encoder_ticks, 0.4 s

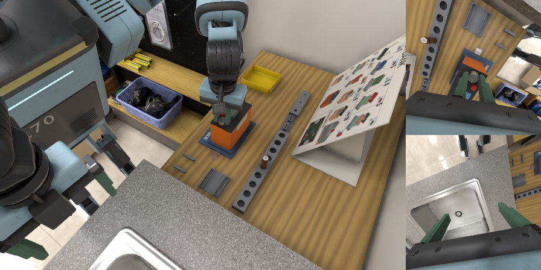R joints 136 26 -85 93 -67 103 -109, 461 -101 328, 0 0 -100, 0 100 0, 110. L joints -16 130 28 121 110 -61 158, 414 311 139, 0 0 -100, -94 -34 0, 23. Torso joints 441. Base. Camera 701 -58 692, -42 42 -80, 76 65 -6
3600,2345,1076,3111,1283,3221,806,110,1870,3529,2369,3426,3302,1353,3851,23,441,0,0,2048

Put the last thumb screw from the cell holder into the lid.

3600,2345,1076,3111,1283,3221,806,110,1865,3529,2367,3423,3299,1356,3850,12,441,0,0,2048
